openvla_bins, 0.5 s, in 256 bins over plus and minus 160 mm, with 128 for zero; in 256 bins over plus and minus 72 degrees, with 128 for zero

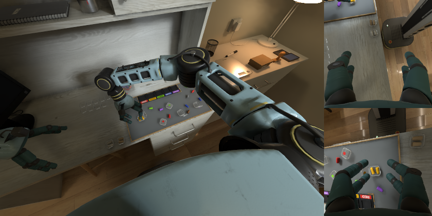R -138 45 548, 29 68 67, -93 37 3, 39, tips 19 -28 131, 19 27 132, -19 27 131, -19 -27 131. L -381 138 384, 41 41 81, 21 82 -52, 112, tips 19 66 131, 19 -66 131, -19 -66 131, -19 66 131. Base. Head -22 57. Camera 562, 0 -54 -84

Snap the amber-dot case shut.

145 113 132 108 157 201 97 128 128 128 128 128 128 128 128 128 128 128 128 128 128 128 128 128 128 255 128 128 128 128 128 128 128 128 128 128 128 128 128 128 128 128 128
